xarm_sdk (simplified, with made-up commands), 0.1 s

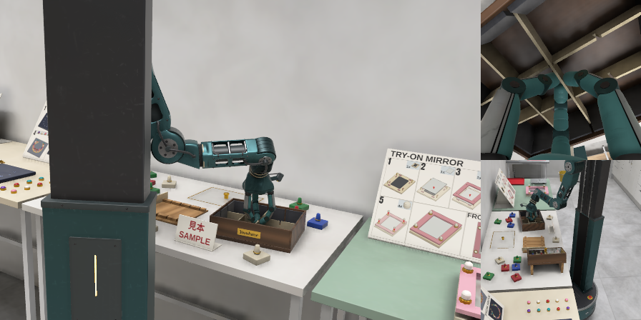R 199 -386 45, 0 -7 -100, -99 -15 1, 5, tips 0 -11 151, 11 6 152, -8 5 151. Base. Camera -1104 -286 538, 97 -3 -23, -1 -100 6
arm.set_servo_cartesian([198.6, -386.0, 45.0, 179.4, -3.8, -81.1])
arm.set_gripper_position(28)
arm.move_thumb(0.0, -10.8, 150.9)
arm.move_index(10.7, 6.2, 152.1)
arm.move_middle(-8.0, 4.6, 150.7)
base.move(0.0, 0.0, 0.0)

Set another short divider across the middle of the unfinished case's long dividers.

arm.set_servo_cartesian([198.6, -386.1, 55.9, 179.4, -3.8, -81.1])
arm.set_gripper_position(149)
arm.move_thumb(0.0, -21.7, 152.9)
arm.move_index(18.7, 11.2, 152.1)
arm.move_middle(-20.0, 11.6, 152.7)
